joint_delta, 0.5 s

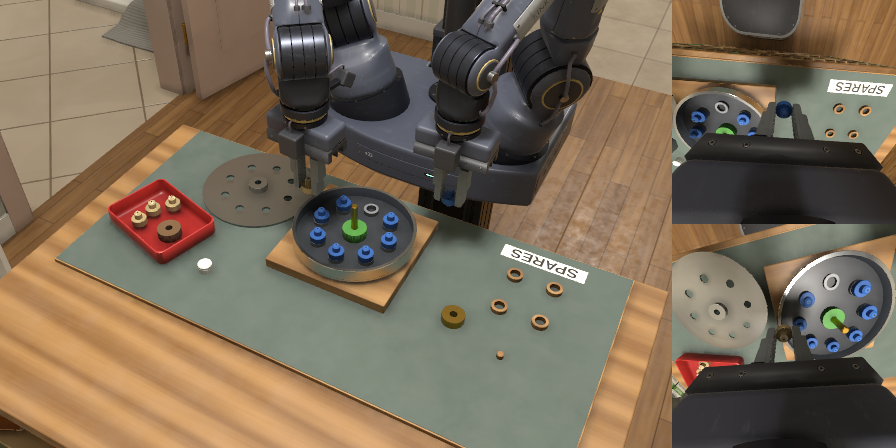R joints -29 33 -2 93 -18 64 43, 448 -45 101, 0 1 -100, 10 99 1, 22. L joints -50 16 -37 115 -12 57 21, 368 154 100, 0 1 -100, 0 100 1, 22. Torso joints 498. Base. Camera 1171 414 822, -63 -36 -69, -49 87 -1

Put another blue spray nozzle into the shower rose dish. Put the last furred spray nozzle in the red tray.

R616502459426504523403478 L450637548384589519562478 B500500500
